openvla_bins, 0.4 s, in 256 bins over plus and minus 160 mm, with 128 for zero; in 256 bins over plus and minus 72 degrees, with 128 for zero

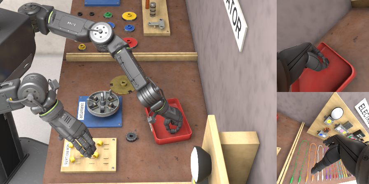R -168 139 1132, -2 71 70, 92 28 -27, 81, tips 13 -10 103, 18 89 104, 3 90 105, -11 90 102, -24 88 86. L 131 145 1586, -2 71 70, -100 1 -3, 4, tips 13 -28 104, 13 -50 105, 5 -38 52, -8 -35 47, -18 -35 42. Base. Camera 1235, 1 -71 -70

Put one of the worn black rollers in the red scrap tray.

128 128 128 128 128 128 255 128 128 128 128 128 128 128 128 128 128 128 128 128 128 128 128 127 127 128 128 128 18 127 138 131 127 117 132 128 128 128 128 128 128 128 128 128 128 128 128
